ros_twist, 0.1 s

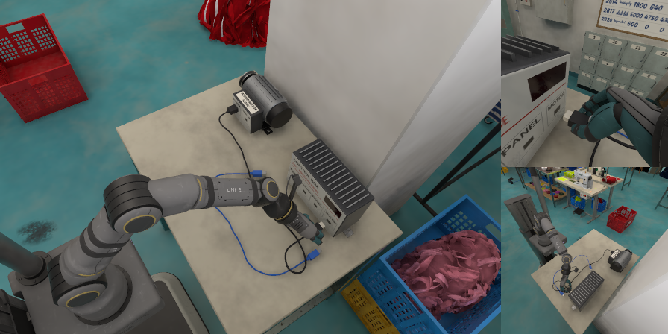R 606 -181 57, 54 -2 -84, -4 -100 0, 19, tips 13 25 104, 17 56 105, 4 56 105. Base. Camera 230 -362 925, 33 43 -84, 82 -57 3

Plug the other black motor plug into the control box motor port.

twist: {linear: {x: 0.033, y: -0.001, z: -0.002}, angular: {x: 0.01, y: -0.02, z: 0.00}}
gripper: {position: 0.004}
thumb: {thumb_x: 0.000, thumb_y: 0.000, thumb_z: 0.000}
index: {index_x: 0.000, index_y: 0.000, index_z: 0.000}
middle: {middle_x: 0.000, middle_y: 0.000, middle_z: 0.000}
cmd_vel: {linear: {x: 0.000, y: 0.000}, angular: {z: 0.00}}
